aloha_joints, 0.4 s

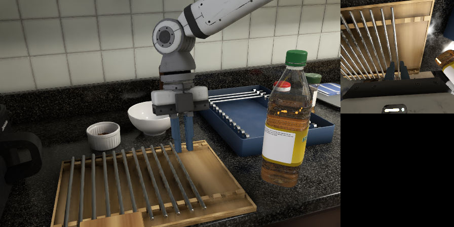R joints -51 51 70 13 69 48, 422 526 993, -26 1 -97, -3 -100 0, 14. Torso joints 569. Base. Camera -90 693 1294, 89 -24 -39, -28 -96 -3
[-0.896, 0.884, 1.218, 0.224, 1.207, 0.831, 0.13, 0.569, 0.000, 0.000, 0.000]

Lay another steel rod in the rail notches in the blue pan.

[-0.894, 0.943, 1.236, 0.231, 1.132, 0.810, 0.13, 0.569, 0.000, 0.000, 0.000]
